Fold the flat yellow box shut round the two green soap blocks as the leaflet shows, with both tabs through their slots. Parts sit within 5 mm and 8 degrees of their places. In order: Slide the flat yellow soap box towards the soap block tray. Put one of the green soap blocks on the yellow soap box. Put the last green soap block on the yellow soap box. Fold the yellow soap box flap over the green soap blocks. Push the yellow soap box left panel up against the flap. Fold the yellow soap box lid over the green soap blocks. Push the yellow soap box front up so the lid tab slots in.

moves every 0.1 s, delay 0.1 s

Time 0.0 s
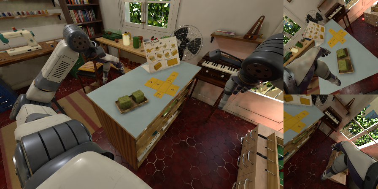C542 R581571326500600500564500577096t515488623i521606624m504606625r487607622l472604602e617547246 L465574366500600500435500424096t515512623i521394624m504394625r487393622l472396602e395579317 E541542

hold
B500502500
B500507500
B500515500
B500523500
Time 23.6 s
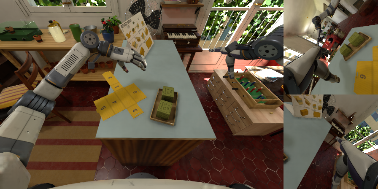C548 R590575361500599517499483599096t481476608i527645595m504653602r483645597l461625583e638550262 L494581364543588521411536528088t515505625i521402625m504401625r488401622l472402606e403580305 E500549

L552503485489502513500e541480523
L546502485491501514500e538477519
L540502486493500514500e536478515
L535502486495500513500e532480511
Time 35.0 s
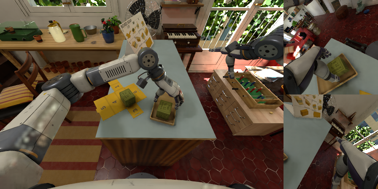C548 R590575361500598517499483598096t481476608i527645595m504653602r483645597l461625583e638550262 L528600324500600500407500536076t515499625i520408626m504408626r487408621l473410609e430570318 E500549

L500522500t500492500i501510500m500510500l499501499
L500521500t500491500i500504500m500505500r500505500
L500519500i500504500m500500499r500504500l500501499
L499512501500499501500t500499500i500501500m500501500r500504500l500504500
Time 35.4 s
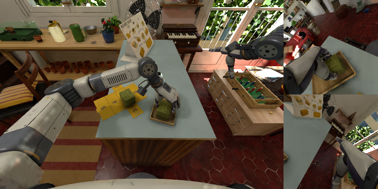C548 R590575361500598517499483598096t481476608i527645595m504653602r483645597l461625583e638550262 L528608324500600500407500536059t515491625i521417626m504417626r487417621l472415609e429575316 E500549

Lt500491499i500506499m500505499r500502500
Lt501482498i499510499m500507499r500503500
L500501500t501481498
Lt501478497i500513499m501509499l501502500
Lm501510499
hold
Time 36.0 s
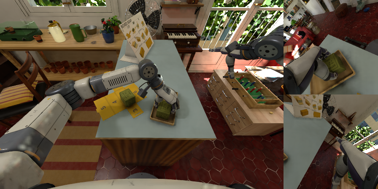C548 R590575361500598517499483598096t481476608i527645595m504653602r483645597l461625583e638550262 L528610324500600500407500536057t515490625i521418625m504418625r487418621l472419609e429576316 E500549

Lm500509499r501503500
hold
L499499500
L499489500e499492502
L499476500e500485504
L498463501e500480505
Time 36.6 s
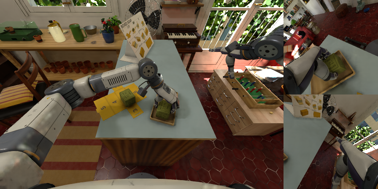C548 R590575361500599517499483598096t481476608i527645595m504653602r483645597l461625583e638550262 L528608324500600500407500536057t516490625i521419625m504419626r488419622l473419609e429576316 E500549

L495459503500498500500e498477505
L485462510500493500500
L474468517500488500500
L465480523500484500500t499479498i499511499m500508499
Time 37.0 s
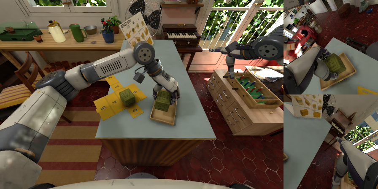C548 R590575361500598517499483598096t481476608i527645595m504653602r483645597l461625583e638550262 L523592327499600500404499529057t516490625i521419625m504419626r488419622l473419609e427567318 E500549

L461491525500482500500
L459497526500481500500
L460499526500482500500
L460500526500482500500e467497485
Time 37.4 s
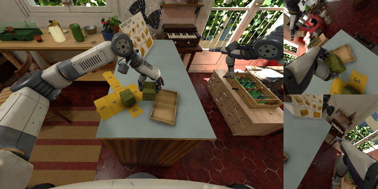C548 R590575361500598517499483598096t481476608i527645595m504653602r483645597l461625583e638550262 L507589338500600500400500503057t516491625i521419625m504419626r488419622l473419609e413564314 E500549

L460500526500482500500e470496485
L459499526500481500500e471496484
L459499526500481500500e475497485
L460499526500482500500t498479497i500510499m501507498r500502500e477496485
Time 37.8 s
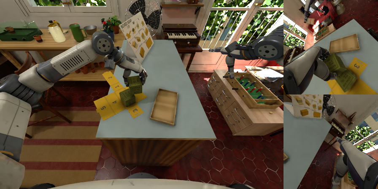C548 R590575361500598517499483598096t481476608i527645595m504653602r483645597l461625583e638550262 L490589349500600500403500476057t516491625i521419625m504419626r488419622l473419609e399564307 E500549

L460499526500482501500t498480497l500501500
L460500526501481501500
L464504523501483500500i500510499m500507499
L475514516500489500500
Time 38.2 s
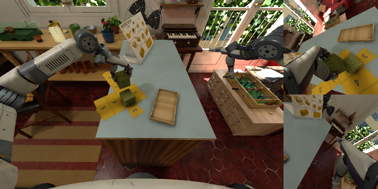C548 R590575361500598517499483598096t481476608i527645595m504653602r483645597l461625583e638550262 L473589360500600500413500451057t515491624i521419625m504419625r488419622l473419609e391562301 E500549

L489524507500495500500
L497529502
L500529500t500481498i500509499
L500526499
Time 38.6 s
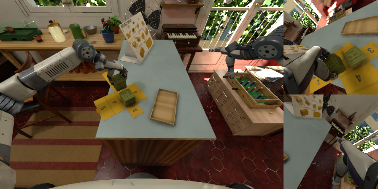C548 R590575361500599517499483599096t481476608i527645595m504653602r483645597l461625583e638550262 L468600363500600500417500445057t515491624i521419625m504419626r488419622l473419609e387566297 E500549

L500522499
L500513499
hold
hold
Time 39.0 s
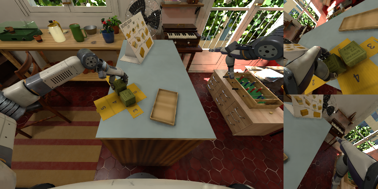C548 R590575361500599517499483598096t481476608i527645595m504653602r483645597l461625583e638550262 L468608362500600500417500445057t515491624i521419625m504419626r488419622l473419609e387571296 E500549

hold
hold
L503502498
L505504496500499501500
L506506495
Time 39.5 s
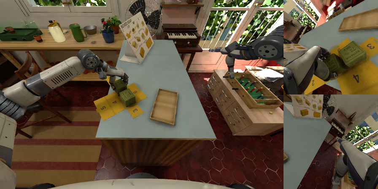C548 R590575361500598517499483598096t481476608i527645595m504653602r483645597l461625583e638550262 L469608362500600500417500445057t515491624i521419625m504419626r488419622l473419609e387571296 E500549

L505505495501499500500e500500500
L504506496e499500499
L501504498
L500502500
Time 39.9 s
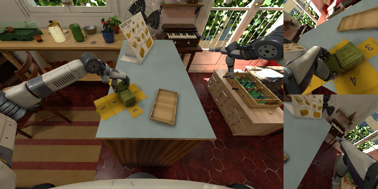C548 R590575361500598517499483598096t481476608i527645595m504653602r483645597l461625583e638550262 L470611360500600501417500444057t515491624i521419625m504419626r488419622l473419609e387571296 E500549

hold
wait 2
Lt501511500i500491500m500491501r500491500l502499500
Lt507511501l502492498
Lt507516499i501491500m500491501r500491500l500492498
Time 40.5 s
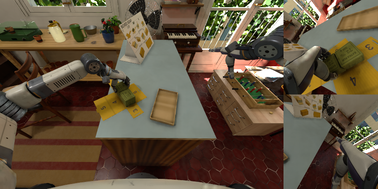C548 R590575361500598517499483598096t481476608i527645595m504653602r483645597l461625583e638550262 L470611360500600501417500444059t516492625i521418626m504418626r488417622l473419609e387572296 E500549

L500501500t506516497i502491499m501490500r499491499l498492499
Lt499516496i502491499m501490500r499491499l496493498
Lt497513496i501491498m501490499r499491499l497493498
Lt496511496i500491498m500490499r499491498l497493497
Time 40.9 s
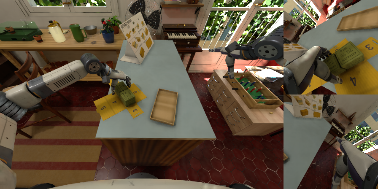C548 R590575361500598517499483598096t481476608i527645595m504653602r483645597l461625583e638550262 L470611361500600501417500444093t522513623i523405625m504404627r487404621l472409607e387572296 E500549

Lt497511495i500491498m500490499r499491498l498493497
Lt498510495i500491497m500490498r499491498l498493497
Li501491497m500490498r499491497l498493497
Lt499507496i501491497m500490498r499491497l498493496
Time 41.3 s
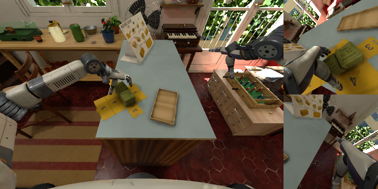C548 R590575361500598517499483598096t481476608i527645595m504653602r483645597l461625583e638550262 L470611361500600501417500444096t518524618i523393622m505391625r486392619l469400603e387572296 E500549

Li501491496m500491497r499491496l498493496
Li501491495m500491496r499491496l498493496
Rt503501503i498496505m500493507r500498502 Li501492495m500491496r499491496l498493495
Rt513504508i494484516m499454524r500479516l501494506 Lt500503498i501492495m500491496r499492495
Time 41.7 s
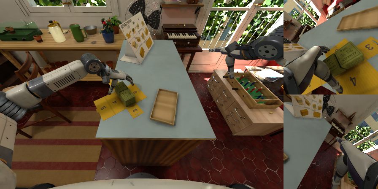C548 R590575361500598517499483598096t481476608i527645595m504653602r483645597l461625583e638550262 L470611361500600501417500444096t517528616i524382617m505379622r485381615l466390598e387572296 E500549

Rt523507511i491474522m500409508r504427519l508459522 Li501492495m500491495r499492495l499497497
Rt525507510i491467522m502405468r507403484l516424505 Li500492494m500491495r499492495l499496496
Rt517508507i494475514m503442450r506426454l516425469 Li500492494m500491494r500493495l499495496
Rt511505503i498486506m502482464r504469455l509459455 Li501493494m500492495r500494496l498495495
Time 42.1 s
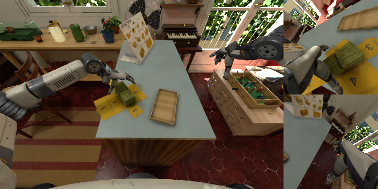C548 R590575361500599517499483598092t503483620i518619618m504561611r486571615l470580606e638550262 L470611361500600501417500444096t517531614i525371611m505367616r483370608l464385594e387572296 E500549

Rt506502502l502491470 Li501493494m500494496r500496497l499497496
Rt504500500r500499495 Li501494494m500496498r500497498l499498498
Rt502504501i500498500m500500499r500500495l500500497 Li500494494m500497498r500497498
R492501497500501500500t501514501i500489500 L493499503500499499500i500495494m500497498
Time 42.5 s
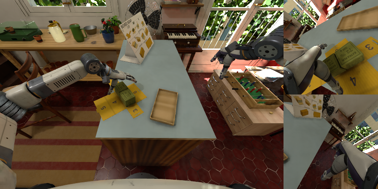C548 R590575361500598517499483598070t514487623i516601625m506543575r490540570l479539561e638550262 L470611361500600501417500444096t517531614i526362603m504358610r483364604l463381591e387572296 E500549

R480502493501501500500t500515502 L483497508501497498500m500497498r500498499l499498497
R471503489502501500500t500510500i500493498 L470496513502496497500r500498499l499498497
R468504488502502500500t500505497i500491488 L460495517503495495500m500498499r500498498
R465505487502502500500t500508491i499495493 L455496518504495494500m500498499r499497498l499498497
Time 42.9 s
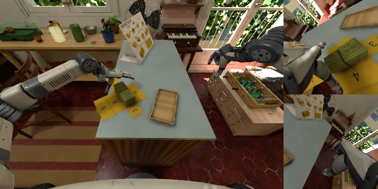C548 R583576358500598519500481598049t515503625i516590625m506544575r490540566l479539559e637550264 L464610364502600502419503441096t517531614i526357597m504355608r483361602l463379588e384571293 E500549

R460506485502502500500t500507490i500497493 L453499517504495495500m500498499r499497498
R457506483502502500500t500502494i500499495 L452504515503497496500m500497498r500498498
R455506483502503500500t500501496i500500499 L451508513503498496500m500497498r500498498e487500482
R455506484502503500500t500505499i500495499m500500499r500500499l500500499 L451510511504499495500m500497498r500498498e488501482
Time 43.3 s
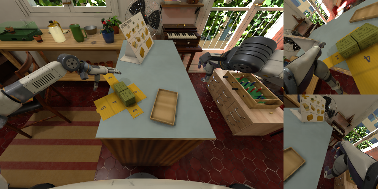C548 R567578352501598522504478597037t515510616i515583615m506544575r490540566l479539559e635551271 L444610371509599508424512437096t517531614i526357597m504352607r482357600l463379588e377572284 E500549

R455506484502502500500t500502498i500499500m500500499r500501500l501500500 L450511509504500496500m500497497
R455506483502502499500t500503500i501496498r500500499 L451512509503500496500m500497497
R455506482502503499500t500505499i501495498m500500497r500500497l500500498e469497543 L452513509503500496500
R455506483502503500500t500506499i501494498r500500497l500500497 L458517508503500497500
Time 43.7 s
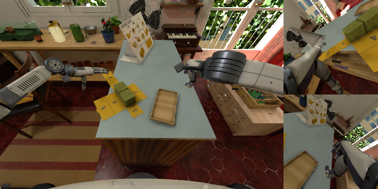C548 R548580345502597526507474596033t516513614i516580614m506544574r490540566l479539559e626551287 L424614375516598513425520437096t517531614i526357597m504348603r482355598l463379588e374573278 E500549

R455506484502502500500t499496499i499504499m500499500r500500499l500500499 L466523507502500498500
R454506483502502500500t500495498i499506500m500500503r500500502l500500502e453489541 L478525505501500499500
R455506483502503500500l500500502e449474537 L490524503501500499500
R456506483502503499500r500500502l500500502e443464532 L497516501
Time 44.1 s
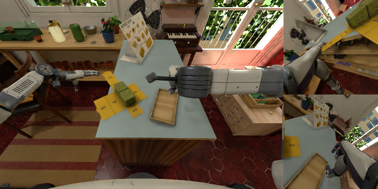C548 R529583337503596529511471595033t515513613i515580612m506543573r490540564l479539558e609548304 L409623378520597516426525438096t517531614i526357597m504346602r482355598l463379588e374578277 E500549

R456506483502502499500t500499500e440464526
R461505485501502500500e445468518
R468504488501502500500e452474511
R473503490501502500500e457478506
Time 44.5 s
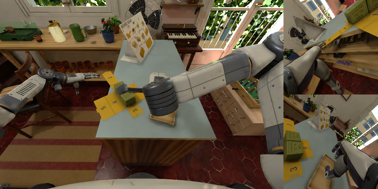C548 R512585331505595532514468594035t515512612i515581613m506544574r490540566l479539560e584534315 L409627378520597516426526438096t517531614i526357597m504346602r482355598l463379588e376580277 E500549

R474503490501501500500e460482504
R481502492e473489502
Re488495500
hold
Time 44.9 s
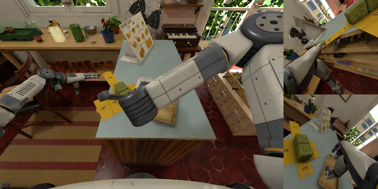C548 R501587327506594534516466593036t515512612i515581613m506544574r490540566l479539560e568527317 L409627378520597516426526438096t517531614i526357597m504346602r482355598l462379588e375580277 E500549

hold
hold
R499500500
hold
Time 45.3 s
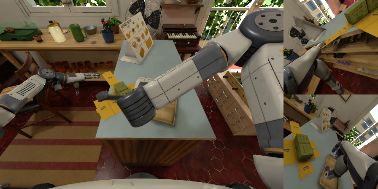C548 R501587327506594533516466593036t515512612i515581613m506544574r490540566l479539560e568526317 L408627378520597516426526438096t517531614i526357597m504346602r482355598l462379588e375580277 E500549

R499500501
hold
hold
L500512501
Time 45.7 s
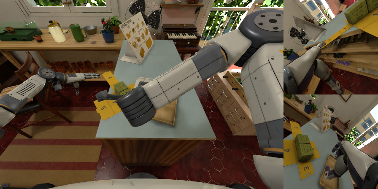C548 R501587327506594533516466593036t515512612i515581613m506544574r490540566l479539560e568527317 L409627378520597516426526438096t517531614i526357597m504346602r482355598l462379588e375580277 E500549

L502524502
L506532504
L511530507
L518519512e513508512
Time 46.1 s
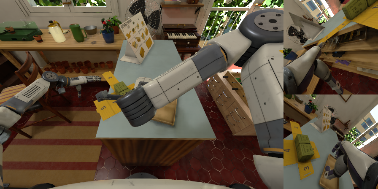C548 R501587327506594533516466593036t515512612i515581613m506544574r490540566l479539560e568527317 L410635379520597516426526438096t517531614i526357597m504346602r482355598l462379588e378583279 E500549

L523507515e512502516
L525497516
L524492514
L518483506
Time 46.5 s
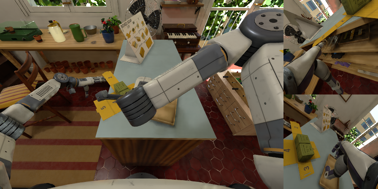C548 R501586327506594533516466593036t515512612i515581613m506544574r490540566l479539560e568526317 L418639385520597516426526438096t517531614i526357597m504346602r482355598l462379588e383585285 E500549

L511475498
L506470493
L506469490
L508469487l499498497
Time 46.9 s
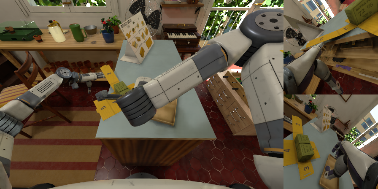C548 R501586327506594533516466593036t515512612i515581613m506544574r490540566l479539560e568526317 L424630385520597516426526438096t517531614i526357597m504346602r482355598l462378587e382582285 E500549

L511470485500500500500
L513469482e486483488
L513471480e486482487
L515472478
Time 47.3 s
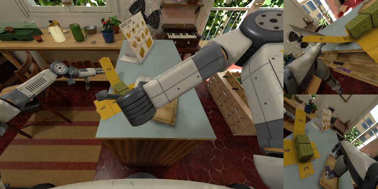C548 R501586327506594533516466593036t515512612i515581613m506544574r490540566l479539560e568526317 L428618379519597517426526438096t517531614i526357597m504346602r482355598l462378588e376576280 E500549

L517477476499500500500
L518479475
L518481473499500501500
L519484471
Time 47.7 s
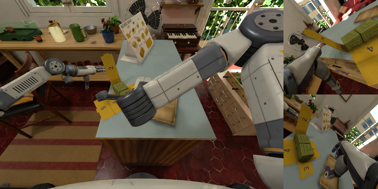C548 R501587327505594533516466593036t515512612i515581613m506544574r490540566l479539560e568526317 L435607369519597516426525437096t517531614i526357597m504346602r482355598l462379588e371570275 E500549

L520488470499500501500
L520494470498500501500
R500502500 L520498471498500502500
R500508500e495496499 L519503472498501502500
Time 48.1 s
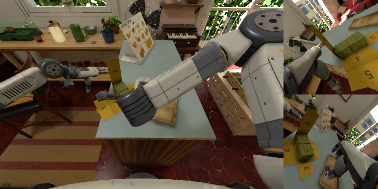C548 R501587327505594533516466593036t515512612i515581613m506544574r490540566l479539560e568527317 L443602357517597515426523437096t517531614i526357597m504346602r482355598l462379588e368567270 E500549

R500516500e490493498 L517506475498501501500
R500521500e489499500 L514511478498500501500i501501501
R500523500 L512515482i502502503
R500524500 L510517487499500501500i501501502
